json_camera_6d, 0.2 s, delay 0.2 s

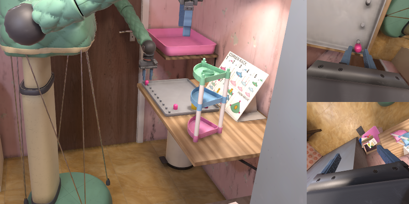R 91 -221 1080, -5 91 42, -3 -42 91, 110. L -39 -154 2375, -5 90 42, -95 9 -30, 34. Base. Camera 1712, 5 -91 -42
{"right": {"position": [0.091, -0.221, 1.080], "rotation": [-0.998, -0.034, -0.053, -0.034, -0.424, 0.905], "gripper": 0.110}, "left": {"position": [-0.039, -0.154, 2.375], "rotation": [0.310, 0.418, -0.854, -0.949, 0.086, -0.302], "gripper": 0.034}, "base": [0.000, 0.000, 0.000]}

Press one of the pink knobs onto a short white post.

{"right": {"position": [0.091, -0.221, 1.080], "rotation": [-0.998, -0.035, -0.054, -0.034, -0.423, 0.906], "gripper": 0.110}, "left": {"position": [-0.040, -0.130, 2.387], "rotation": [0.310, 0.418, -0.854, -0.949, 0.087, -0.302], "gripper": 0.034}, "base": [0.000, 0.000, 0.000]}
